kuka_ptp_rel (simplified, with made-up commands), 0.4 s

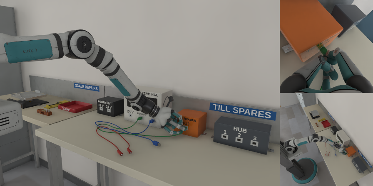R joints 19 75 62 -99 37 -113, 781 -401 50, 39 -76 -52, -89 -17 -42, 34, tips 0 31 94, -6 2 129, 13 19 147, -14 17 147, 17 7 111. Torso joints 776. Base. Camera -189 -672 438, 87 45 -21, 46 -89 0

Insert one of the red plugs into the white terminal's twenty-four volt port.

PTP_REL {A1 -1.64, A2 -4.60, A3 6.86, A4 -1.39, A5 1.47, A6 3.31}
GRIP(32.5)
SET_ring({ring_x 1.5, ring_y 1.3, ring_z 0.2})
